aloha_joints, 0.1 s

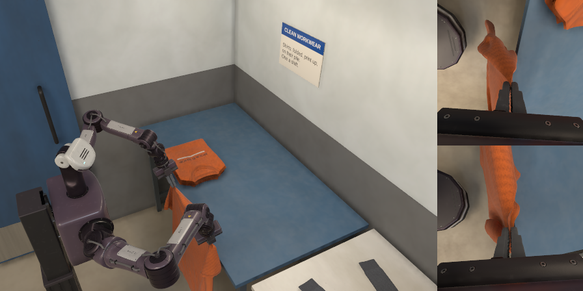R joints 126 60 -125 114 -60 14 56, 496 -219 958, 22 27 -94, 98 -5 21, 3. L joints 125 57 -123 115 -58 13 61, 495 194 957, 22 -27 -94, 97 6 21, 3. Torso joints 672. Base. Camera 41 -1199 2237, 37 72 -58, 88 -47 -1
[2.186, 0.998, -2.154, 2.005, -1.021, 0.228, 1.059, 0.02, 2.206, 1.050, -2.174, 1.985, -1.048, 0.247, 0.977, 0.03, 0.672, 0.000, 0.000, 0.000]

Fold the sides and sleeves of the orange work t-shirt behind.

[2.118, 0.933, -2.171, 1.937, -0.975, 0.163, 1.042, 0.03, 2.134, 0.983, -2.192, 1.924, -0.986, 0.178, 0.969, 0.01, 0.672, 0.000, 0.000, 0.000]
